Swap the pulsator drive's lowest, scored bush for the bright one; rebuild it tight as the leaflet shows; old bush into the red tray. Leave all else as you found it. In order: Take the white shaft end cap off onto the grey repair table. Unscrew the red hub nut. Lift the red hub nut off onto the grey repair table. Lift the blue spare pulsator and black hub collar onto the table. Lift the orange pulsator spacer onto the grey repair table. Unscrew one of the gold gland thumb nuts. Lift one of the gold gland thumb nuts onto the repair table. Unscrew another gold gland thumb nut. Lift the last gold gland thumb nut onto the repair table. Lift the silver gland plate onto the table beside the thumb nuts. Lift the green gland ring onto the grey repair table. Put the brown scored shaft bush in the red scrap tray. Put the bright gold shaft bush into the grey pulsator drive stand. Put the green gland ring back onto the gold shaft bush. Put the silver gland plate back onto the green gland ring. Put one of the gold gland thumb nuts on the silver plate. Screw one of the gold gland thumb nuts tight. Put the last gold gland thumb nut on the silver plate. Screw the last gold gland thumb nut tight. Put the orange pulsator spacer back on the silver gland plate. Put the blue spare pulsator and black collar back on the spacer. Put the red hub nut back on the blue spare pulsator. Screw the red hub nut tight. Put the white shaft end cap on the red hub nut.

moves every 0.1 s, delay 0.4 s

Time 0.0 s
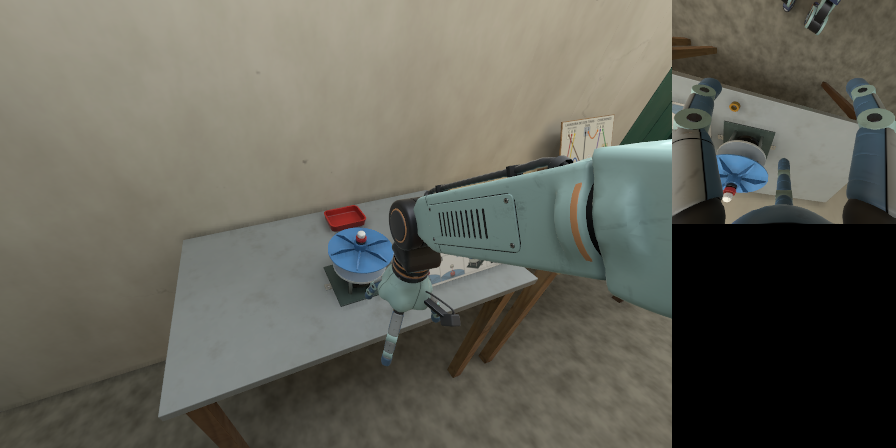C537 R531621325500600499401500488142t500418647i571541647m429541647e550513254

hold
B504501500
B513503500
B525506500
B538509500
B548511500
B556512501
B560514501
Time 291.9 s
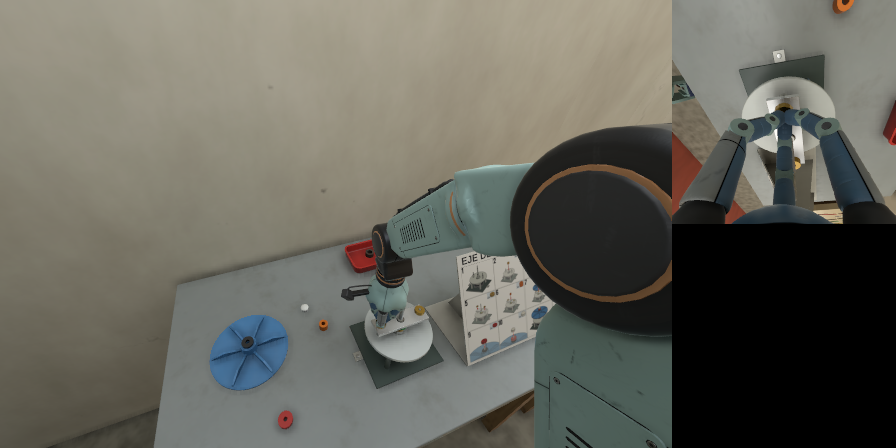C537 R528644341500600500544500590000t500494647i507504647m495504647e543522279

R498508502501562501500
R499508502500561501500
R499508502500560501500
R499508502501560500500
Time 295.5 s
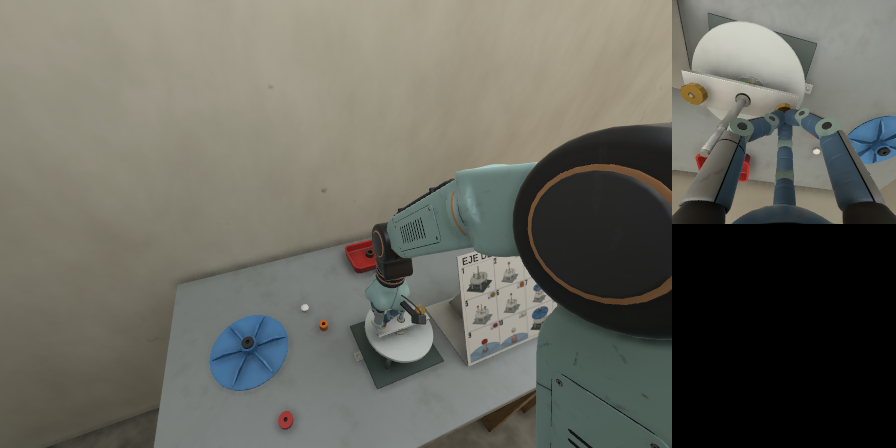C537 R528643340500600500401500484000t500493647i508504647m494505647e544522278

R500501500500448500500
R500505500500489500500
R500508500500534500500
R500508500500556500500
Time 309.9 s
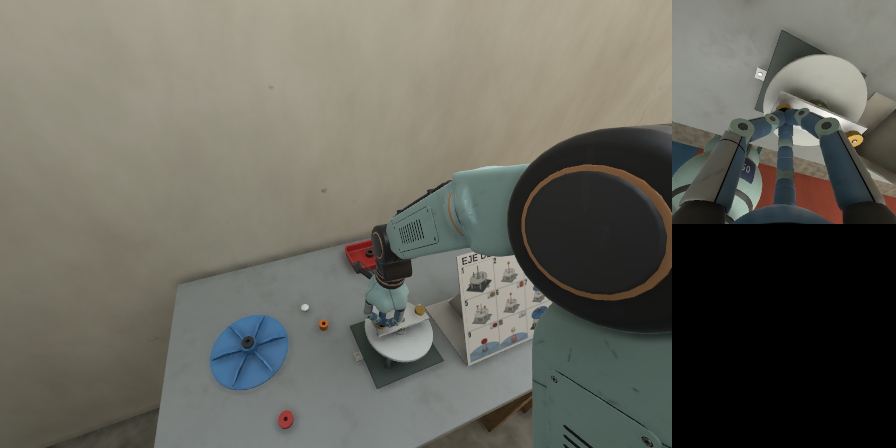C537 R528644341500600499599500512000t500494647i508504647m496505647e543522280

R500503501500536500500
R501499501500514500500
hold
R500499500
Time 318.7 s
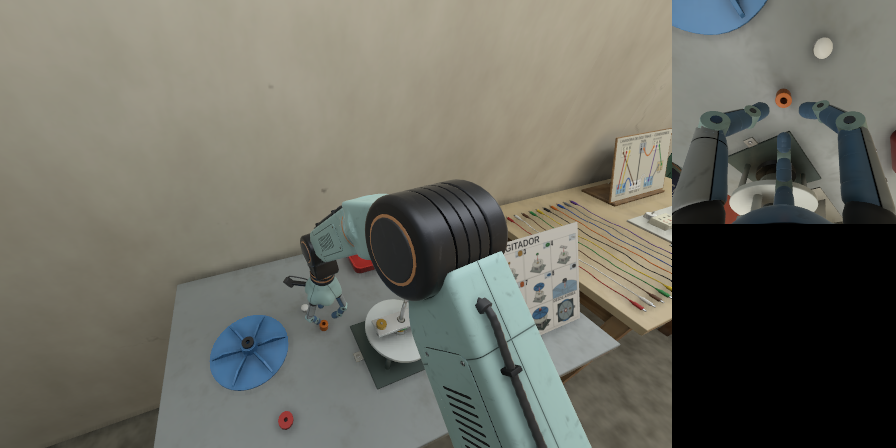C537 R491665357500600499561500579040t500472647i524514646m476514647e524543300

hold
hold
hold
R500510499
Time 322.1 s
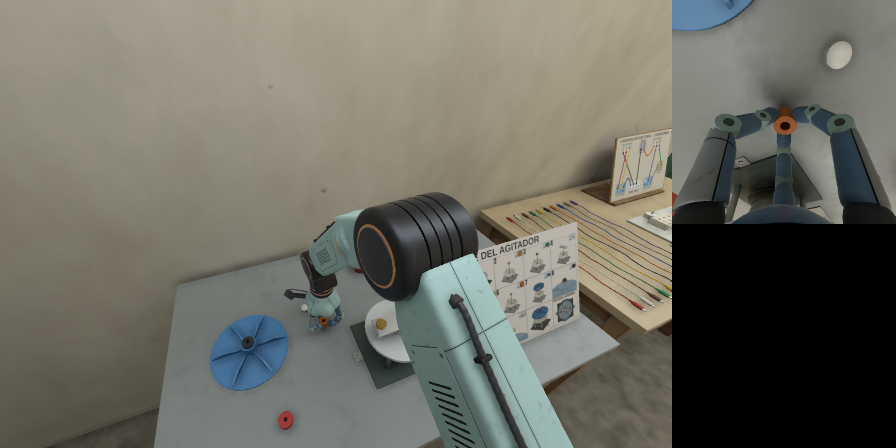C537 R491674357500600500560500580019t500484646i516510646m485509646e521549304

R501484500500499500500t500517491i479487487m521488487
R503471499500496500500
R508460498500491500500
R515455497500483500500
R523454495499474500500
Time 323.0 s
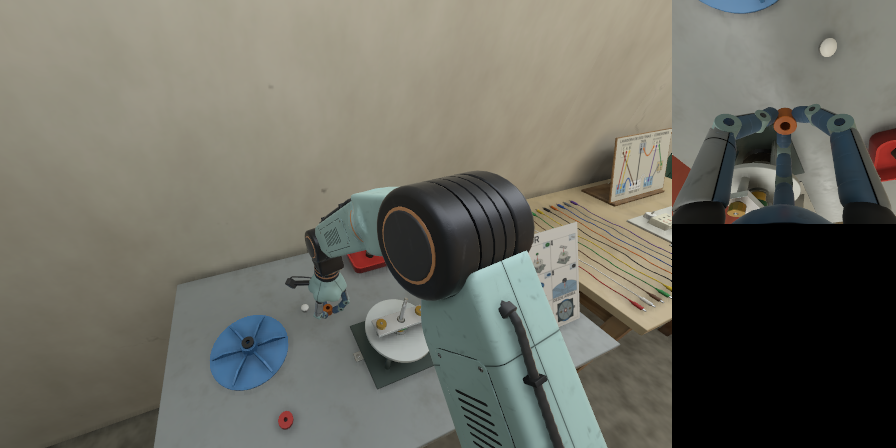C537 R496656356500600501543500590019t500484646i516509646m485509646e526539297

R540467491499454499500
R540467491499454499500
R540467491499454498500
R539468490500455498500
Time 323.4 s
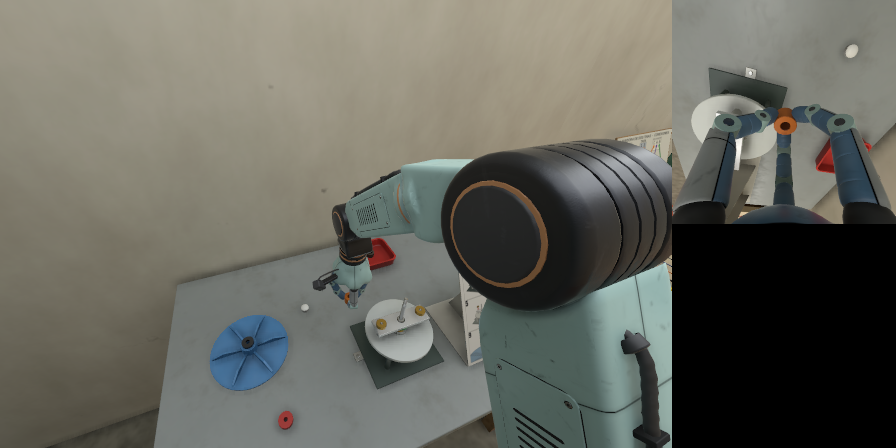C537 R511639353499600501483499599019t500484646i516510646m485509646e536528287

R535473492500460499500
R529480493499467499500
R522493495499474499500
R516507497500481499500
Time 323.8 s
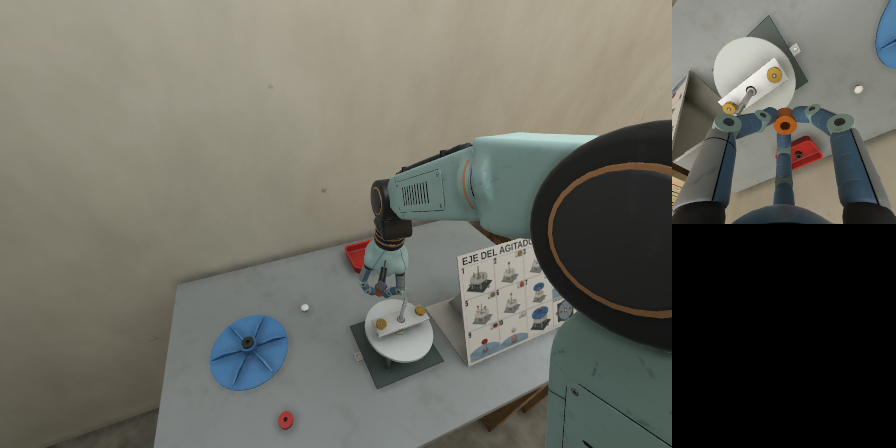C537 R528624349499600500424499565019t500484646i516509646m485509646e544520276

R509515499500489499500
R504514500
R501510500
R500505500
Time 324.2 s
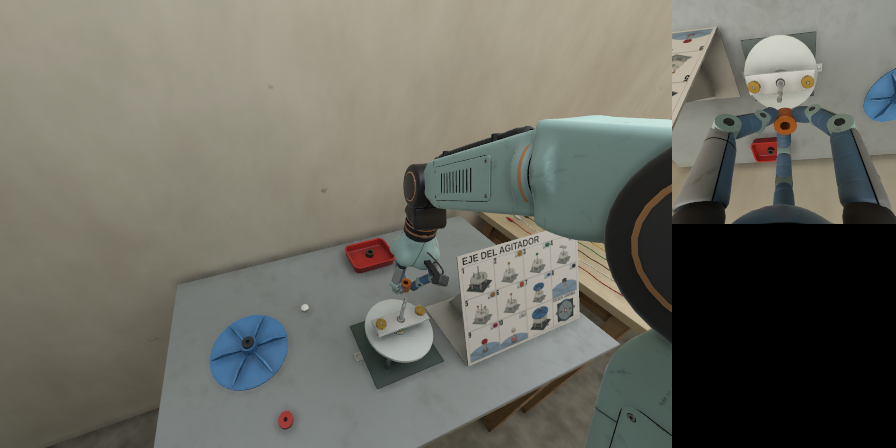C537 R540618346499600500403499524019t500484646i516509646m485509646e549517268

R500502500
hold
hold
hold
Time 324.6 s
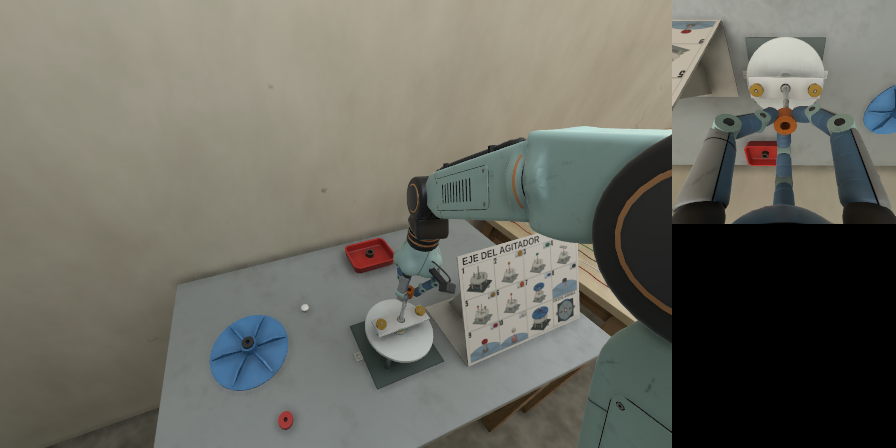C537 R541624346500600500402500518019t500484646i516509646m485509646e549518270

R500504499500499500500
R499509498
R499512499500500500500
R500513500
R500516500
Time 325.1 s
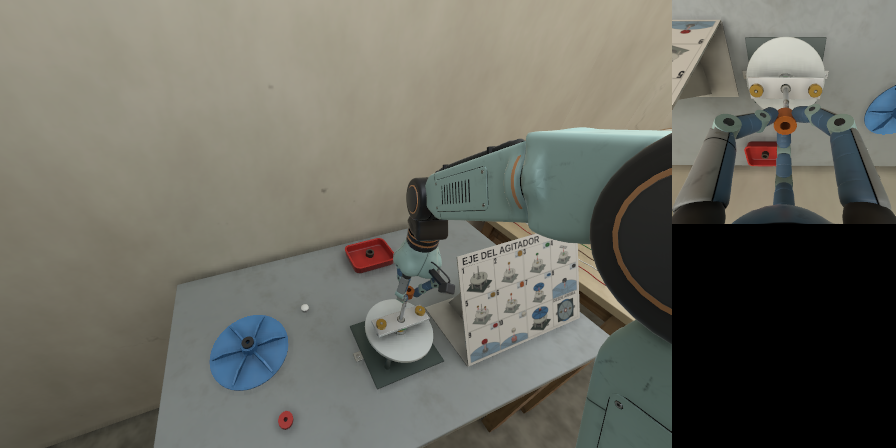C537 R541624346500600500402500518019t500484646i516509646m485509646e549518270

R500518500
R500519500
R500520500
R500525500
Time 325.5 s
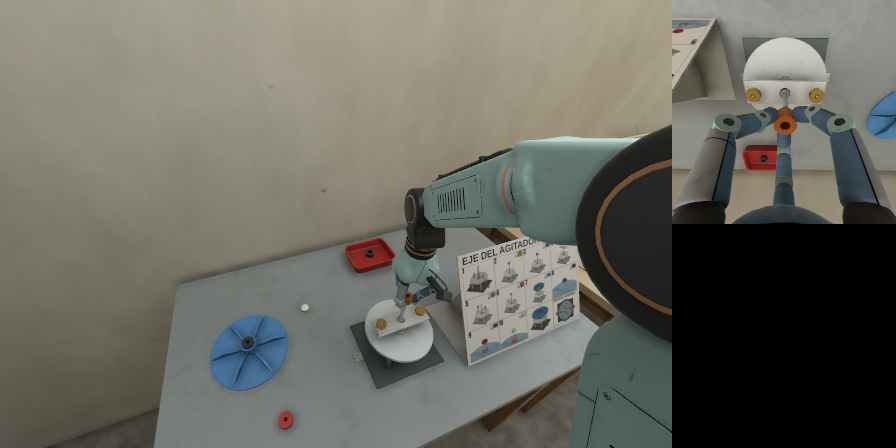C537 R541629345500600500401500517019t500484646i516509646m485509646e549519272

R500528500
R500523500
R500514500
R500507500
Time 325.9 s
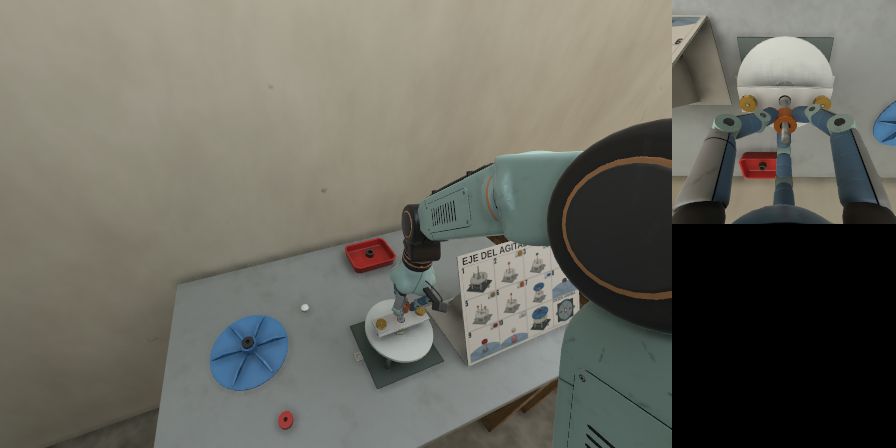C537 R541638345500600500401500517019t500484646i516509646m485509646e548521277

R500503500
hold
hold
hold
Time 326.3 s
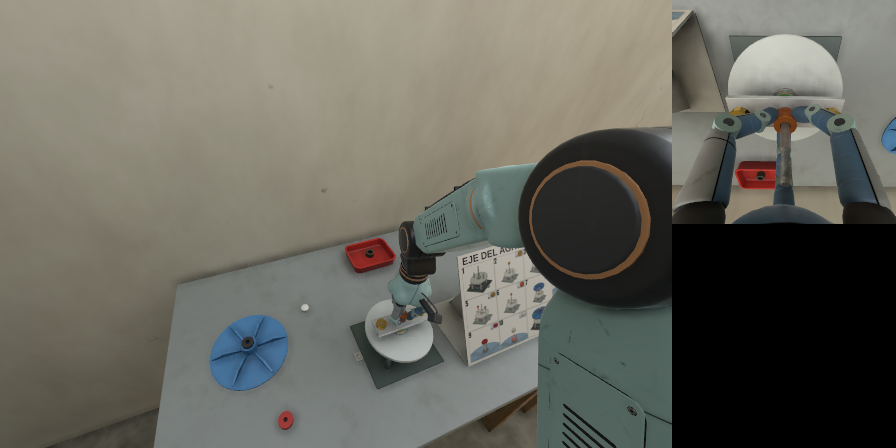C537 R541647345500600500401500517019t500484646i516509646m485509646e548524282

Rt500508496i489494494m510494495
Rt500499500i499500500m501500500
Rt500498500i502501500m498501500
Rt500496500i503502500m497502500
Rt500489500i509505500m491505500
Rt500485500i512507500m488507500
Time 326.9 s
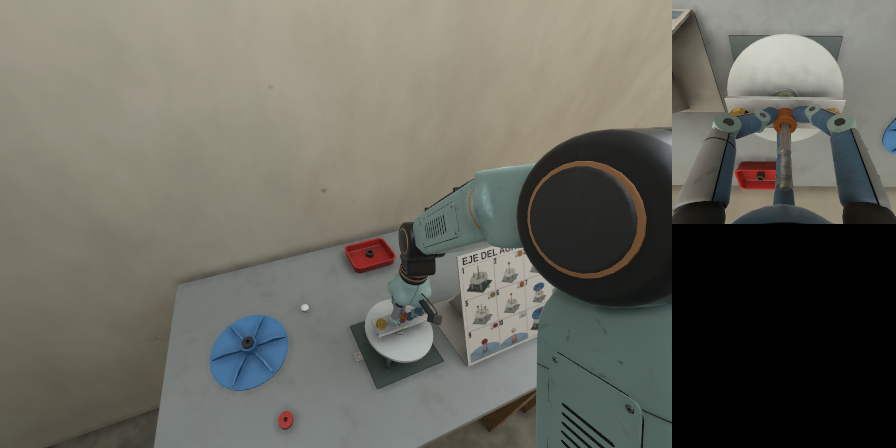C537 R541647345500600500402500517020t500483646i516510646m484509646e548524283

Rt500489500i508504500m491505500
Rt500495500
hold
hold
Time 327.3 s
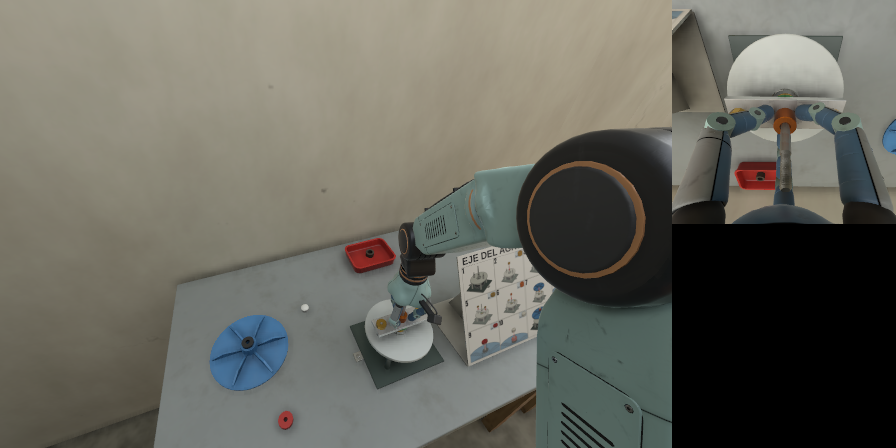C537 R541647345500600500401500517034t500475646i522513646m479512646e547524283

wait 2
R500495500
R500486500
R500474500
R500462500
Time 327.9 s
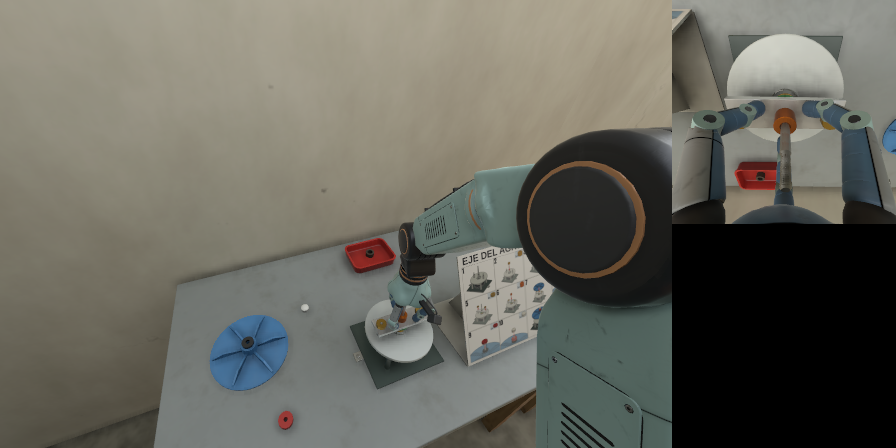C537 R541647345500600500401500517049t500467646i528516646m472516646e547524283

R499458500
R496460499
R489469499
R478483499
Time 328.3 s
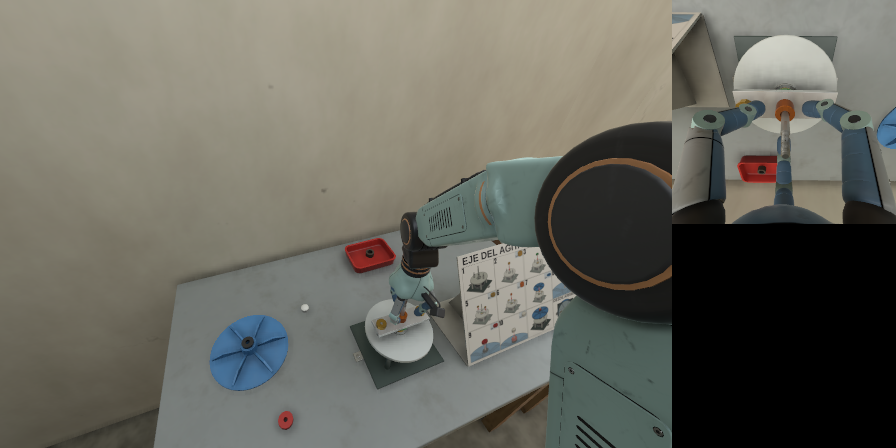C537 R541639345500600500401500517049t500467646i528516646m472516646e548522279

R466497500
R458509499
R454515499
R452516498
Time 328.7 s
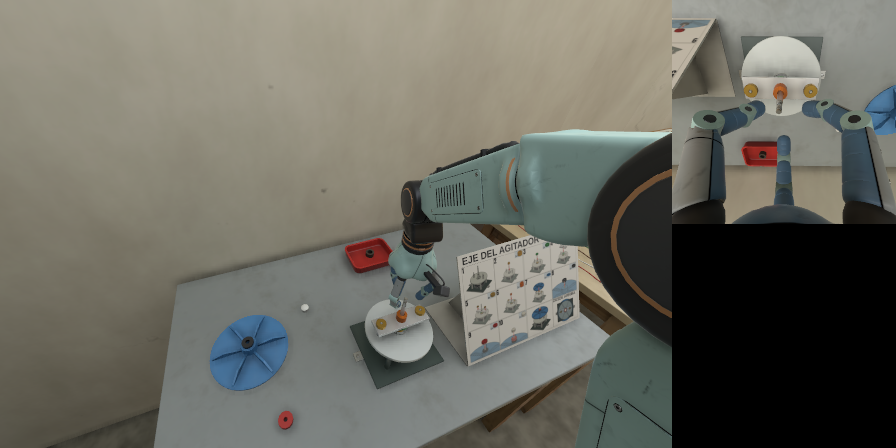C537 R538624345500600501401500517049t500467646i528516646m472516646e548518270

R451516498
R451517498
R452516498
R452516498
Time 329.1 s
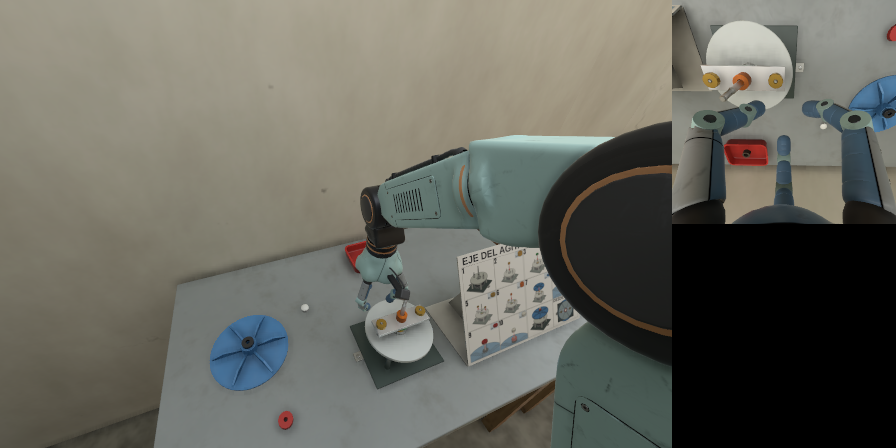C537 R520627344501600500401501517049t500467646i528516646m472516646e544519273

R451516499
R452516499
R453516498
R452516498
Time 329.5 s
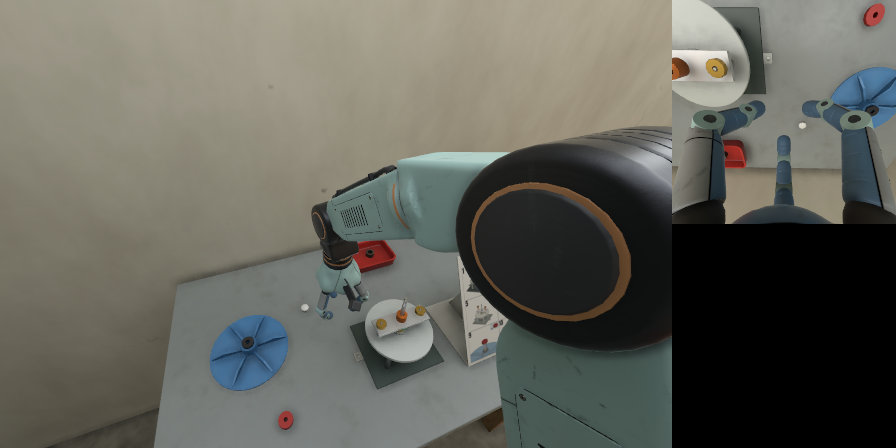C537 R499634343501600500402501517049t500467646i528516646m472516646e535523279

R452516498
R453516498
R452516498
R452516499
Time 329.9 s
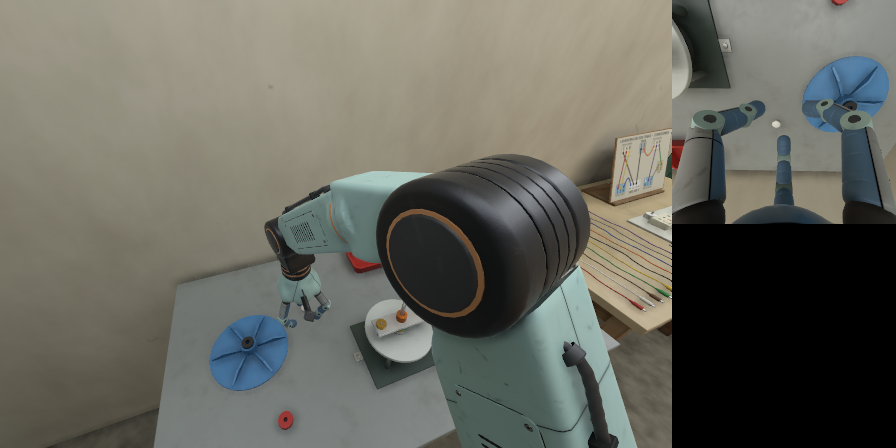C537 R478642342501600500401501517049t500467646i528516646m472516646e524530285

R456519499
R461524498
R470527499
R483528500
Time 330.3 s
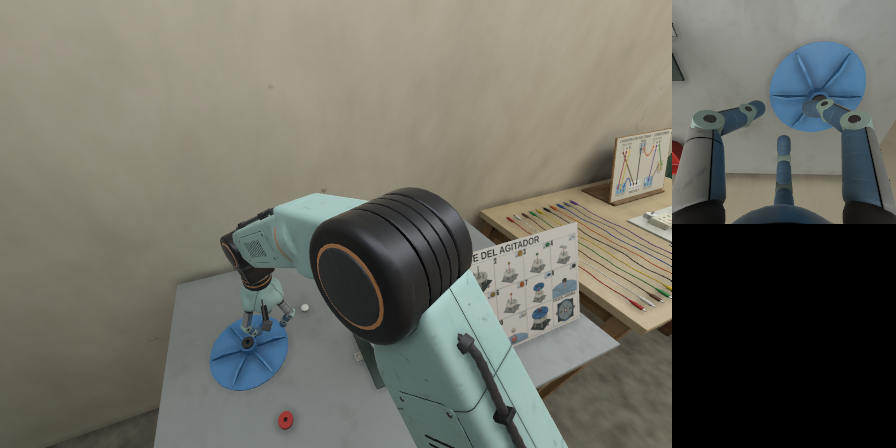C537 R457649342501600500401501517049t500467646i528516646m472516646e511540289

R493525500
R499517500
R501510500
R501504500500500501500
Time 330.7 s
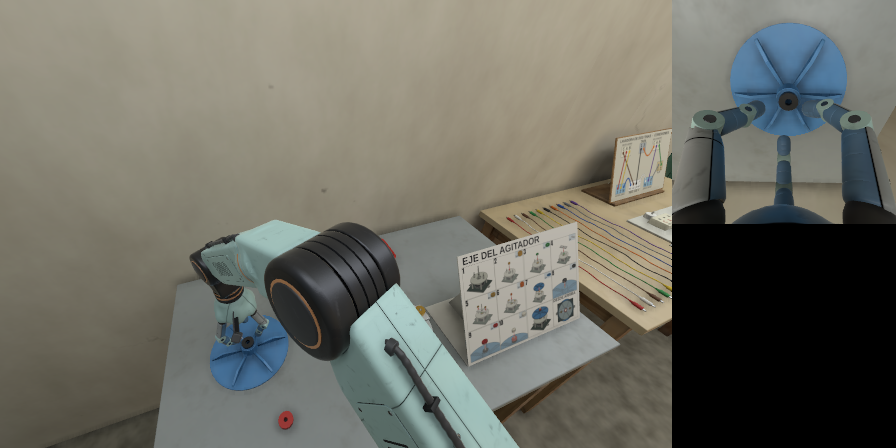C537 R442659341501600500401501517049t500467646i528516646m472516646e500552292

R500501500
hold
hold
hold
